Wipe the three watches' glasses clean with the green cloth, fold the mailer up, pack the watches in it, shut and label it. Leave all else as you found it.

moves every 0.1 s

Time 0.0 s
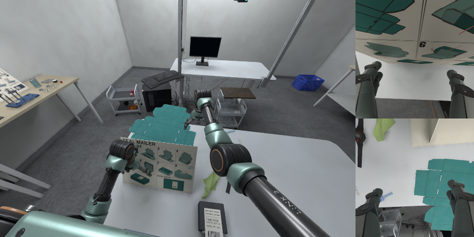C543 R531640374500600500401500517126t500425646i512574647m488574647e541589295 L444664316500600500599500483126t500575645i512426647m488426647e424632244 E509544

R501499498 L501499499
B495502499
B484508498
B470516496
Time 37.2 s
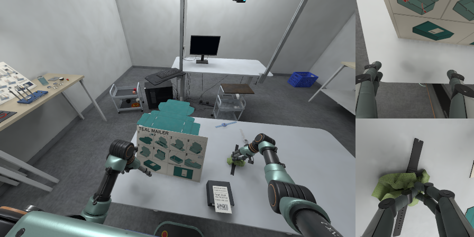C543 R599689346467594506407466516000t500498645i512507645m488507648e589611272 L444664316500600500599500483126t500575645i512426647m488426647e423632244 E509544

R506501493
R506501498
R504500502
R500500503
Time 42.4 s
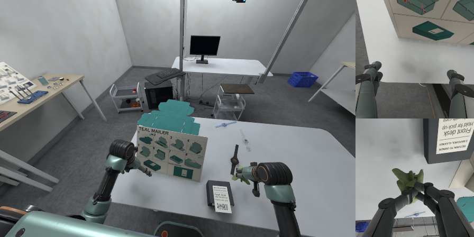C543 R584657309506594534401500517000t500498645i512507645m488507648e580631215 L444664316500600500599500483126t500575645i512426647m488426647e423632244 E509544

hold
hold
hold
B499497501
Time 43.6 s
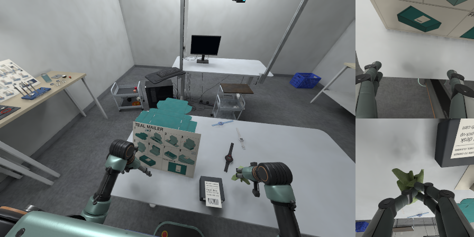C543 R584657309506594534401500517000t500498645i512507645m488507648e579631216 L444664316500600500599500483126t500575645i512426647m488426647e422632245 E509544

B488465510
B486462510
B486460511
B485456512
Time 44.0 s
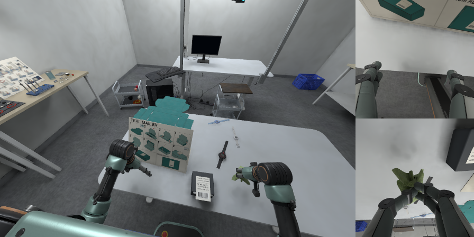C543 R584657309506594534401500517000t500498645i512507645m488507648e578631216 L444664316500600500599500483126t500575645i512426647m488426647e422632246 E509544

B484453513
R501500499 B482450513
B481448514
B481446514
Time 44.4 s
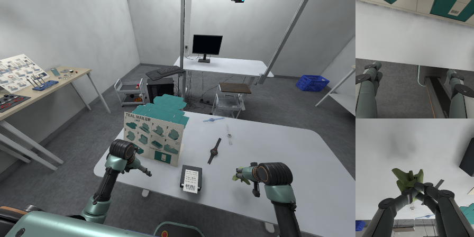C543 R584657309506594534401500517000t500498645i512507645m488507648e580631215 L444664316500600500599500483126t500575645i512426647m488426647e423632244 E509544

B480442516
B480442516
B479440517
B478436517
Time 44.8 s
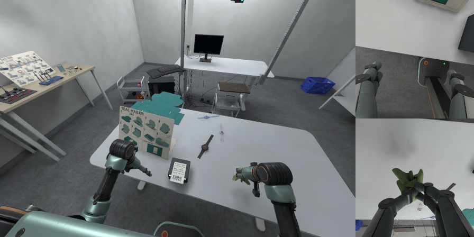C543 R584657309506594534401500517000t500498645i512507645m488507648e578631216 L445664316500600500599500483126t500575645i512426647m488426647e421632246 E509544

B477433518
B476432518
B475429519
B476429519
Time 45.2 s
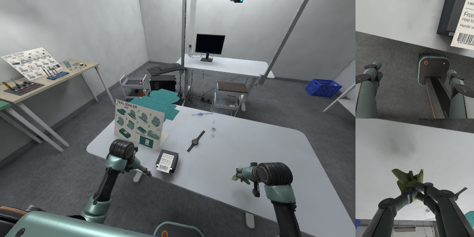C543 R584657309506594534401500517000t500498645i512507645m488507648e580631215 L444664316500600500599500483126t500575645i512426647m488426647e424632244 E509544

B476429519
B475426520
B474426520
B473423521
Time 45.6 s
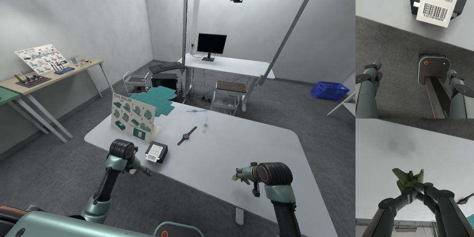C543 R584657309506594534401500517000t500498645i512506645m488507648e577631216 L445664316500600500599500483126t500575645i512426647m488426647e421632247 E509544

R501499498 B473423521
B474423521
B474422521
B473422521
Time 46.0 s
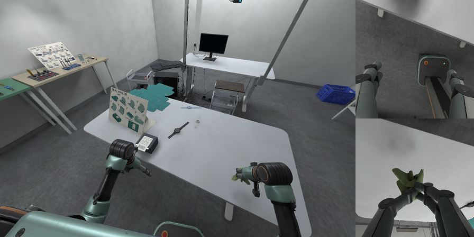C543 R584657309506594534401500517000t500498645i512506645m488507648e580631216 L444664317500600500599500483126t500575645i512426647m488426647e423632245 E509544

B473422521
B473422521
B474424521
B473422521
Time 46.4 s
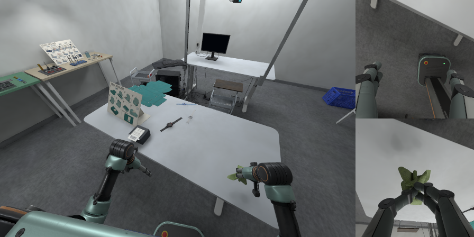C543 R584657309506594534401500517000t500498645i512506645m488507648e580631216 L444664317500600500599500483126t500575645i512426647m488426647e423632245 E509544

B474423521
B475425520
B475427520
B474427520
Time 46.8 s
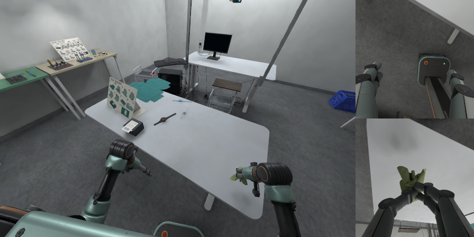C543 R584657309506594534401500517000t500498645i512506645m488507648e576631217 L444664316500600500599500483126t500575645i512426647m488426647e420632247 E509544

B475428520
B476431519
B476432518
B477434517
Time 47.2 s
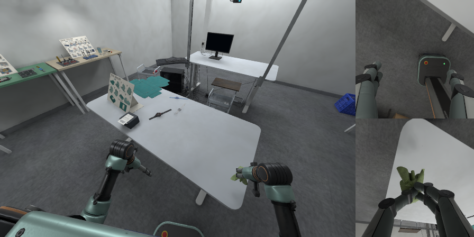C543 R583657309506594534401500517000t500498645i512506645m488507648e577631217 L444664317500600500599500483126t500575645i512426647m488426647e420632247 E509544

B478435517
B478436518
B479439517
B479441516
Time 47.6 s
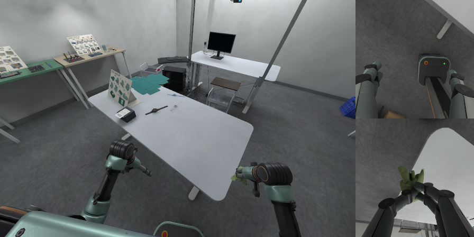C543 R584657309506594534401500517000t500498645i512506645m488507648e577631217 L444664317500600500599500483126t500575645i512426647m488426647e421632247 E509544

B481445515
B481447514
B483450513
B483452513
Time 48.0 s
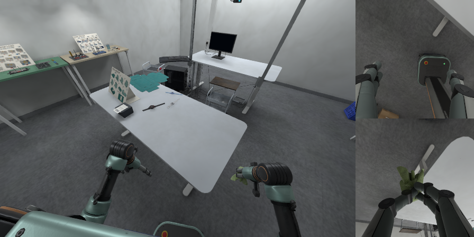C543 R584657309506594534401500517000t500498645i512506645m488507648e578631216 L444664317500600500599500483126t500575645i512426647m488426647e421632246 E509544

B484455513
B485458511
B487462510
B488465510
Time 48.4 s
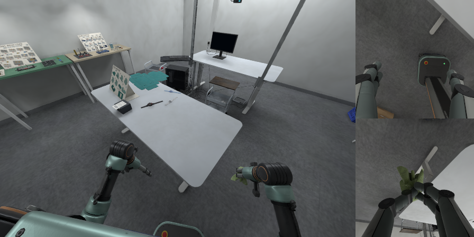C543 R584657309506594534401500517000t500498645i512506645m488507648e580631216 L444664317500600500599500483126t500575645i512426647m488426647e423632245 E509544

B489469509
B489471508
B491474507
B492478506
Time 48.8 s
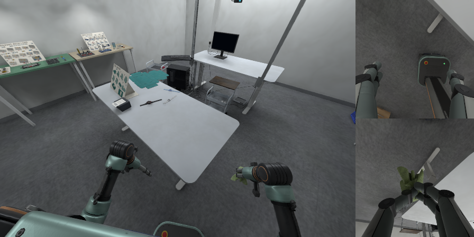C543 R584657309506594534401500517000t500498645i512506645m488507648e579631216 L444664317500600500599500483126t500575645i512426647m488426647e422632245 E509544

B493482505
B494485504
B496488503
B498492502
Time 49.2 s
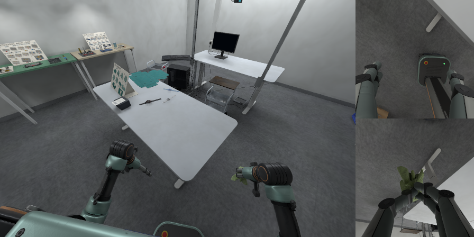C543 R584657309506594534401500517000t500498645i512506645m488507648e579631216 L444664317500600500599500483126t500575645i512426647m488426647e423632245 E509544

B499496501
B500496504
B504489512
B510478526
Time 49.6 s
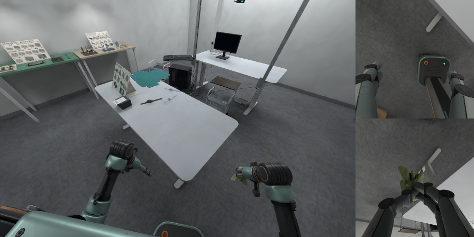C543 R584656309506594534401500517000t500498645i512506645m488507648e581631215 L445664317501600500599499483126t500575645i512426647m488426647e424632245 E509544

B515466540
B520456553
B524447563
B528442569
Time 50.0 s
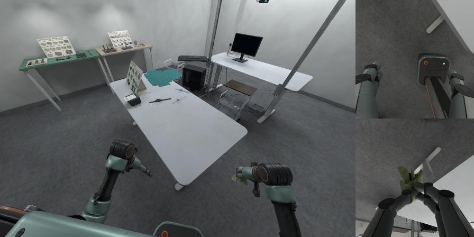C543 R584657309506594534401500517000t500498645i512506645m488507648e577631213 L445664317500600500599500483126t500575645i512426647m488426647e421632246 E509544

B530438575
B530440574
B529441573
B526445567
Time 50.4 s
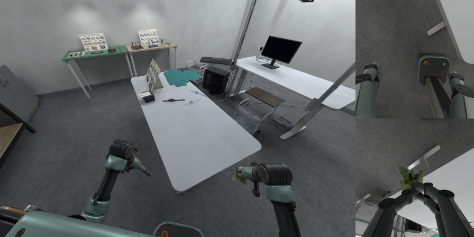C543 R583657309505594534401500517000t500498645i512506645m488507648e576631213 L444664316500600500599500483126t500575645i512426647m488426647e420632246 E509544

B523450560
B519459550
B514471536
B508482522
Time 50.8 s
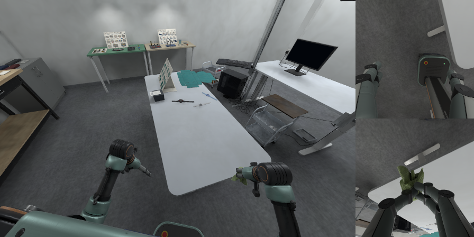C543 R583657309505594534401499517000t500498645i512506645m488507648e578631215 L443664316500600500599500483126t500575645i512426647m488426647e421632244 E509544

B503492509
B499495505
B497492509
B495485516
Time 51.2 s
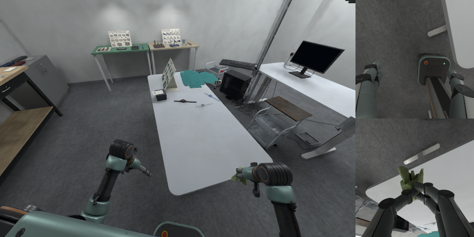C543 R584656309506594534401500517000t500498645i512506645m488507648e581631215 L445664316501600500599499483126t500575645i512426647m488426647e424632245 E509544

B494477523
B492471529
B491465535
B490460542
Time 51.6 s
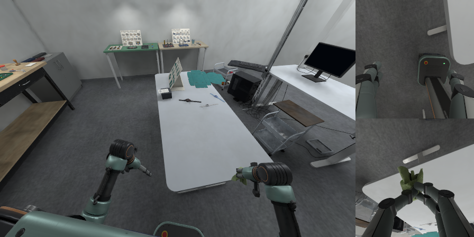C543 R584657309506594534401500517000t500498645i512506645m488507648e578631215 L444664316500600500599500483126t500575645i512426647m488426647e422632246 E509544

B490455547
B489451552
B488445556
B486441561
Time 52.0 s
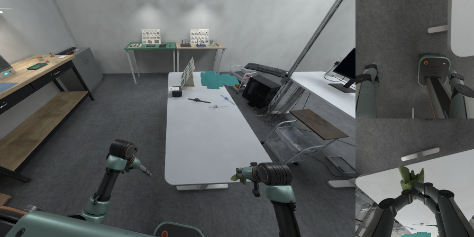C543 R584657309506594534401500517000t500498645i512506645m488507648e578631215 L445664316500600500599500483126t500575645i512426647m488426647e422632247 E509544

B486436566
B485433570
B485430573
B485428574
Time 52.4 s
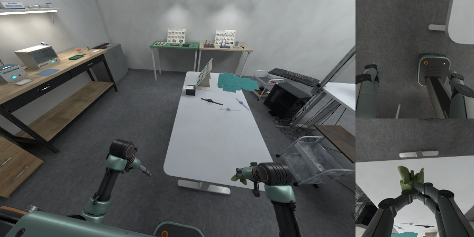C543 R584657309506594534401500517000t500498645i512506645m488507648e580631216 L444664317500600500599500483126t500575645i512426647m488426647e424632245 E509544

B485425577
Rm500470483 B484424578
B484422580
B484423580
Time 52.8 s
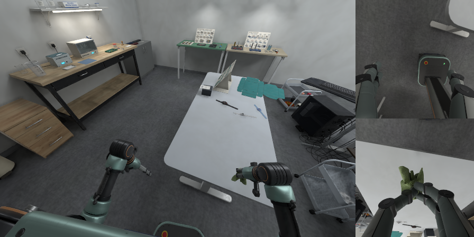C543 R584657309506594534401500517000t500498645i512506645m488507648e577631215 L445664317500600500599500483126t500575645i512426647m488426647e421632249 E509544

B484424579
B484426577
B485426576
B485428575
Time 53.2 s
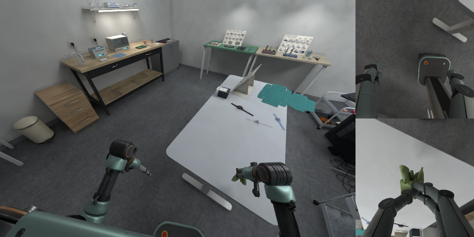C543 R584657309506594534401500517000t500498645i512506645m488508648e580631216 L444664317500600500599500483126t500575645i512426647m488426647e423632245 E509544

B485428575
B485433569
B486437565
B487441562
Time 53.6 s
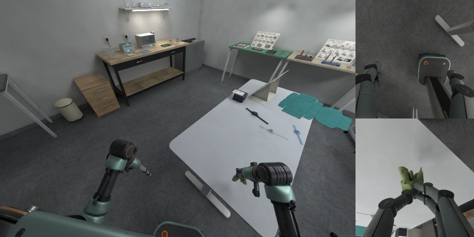C543 R583657310505594534401500517000t500499645i512506645m488507648e576631216 L444664317500600500599500483126t500575645i512426647m488426647e420632248 E509544

B487444559
B488447555
B489453549
B490458544
